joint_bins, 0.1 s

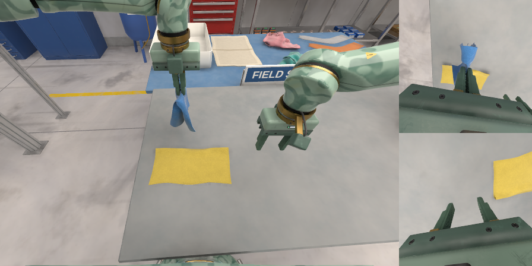R joints 131 44 -128 125 -101 77 -130, 406 -198 105, 0 0 -100, 0 100 0, 54. L joints 124 13 -113 79 -90 94 -150, 539 54 191, 0 -1 -100, 0 -100 1, 3. Torso joints 289. Base. Head 0 52. Camera 162 0 467, 62 0 -78, 0 -100 0

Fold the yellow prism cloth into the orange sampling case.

127 125 130 128 128 128 131 126 129 131 128 131 128 128 128 12 128 128 128 128 128 128
